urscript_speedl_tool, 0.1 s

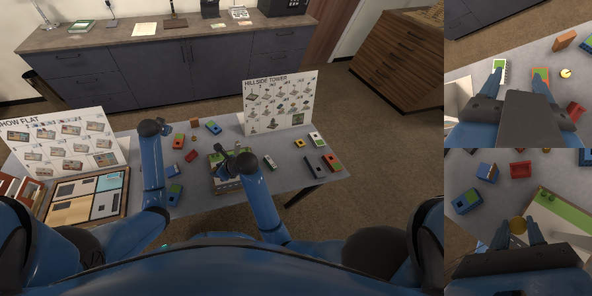R -24 630 310, -45 84 31, 57 0 82, 36. L -294 608 536, -12 72 68, 93 32 -17, 66. Base. Head 0 56. Camera 740, 0 83 56, 100 0 0

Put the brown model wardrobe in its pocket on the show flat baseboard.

speedl(in_tool([0.000, 0.000, 0.000, 0.00, 0.00, 0.00]), a=5) # right
rq_move(183) # right
speedl(in_tool([0.138, 0.132, 0.086, -0.02, -0.12, -0.70]), a=5) # left
rq_move(76) # left
set_base([0.000, 0.000, 0.00])
set_head([0.00, 0.00])
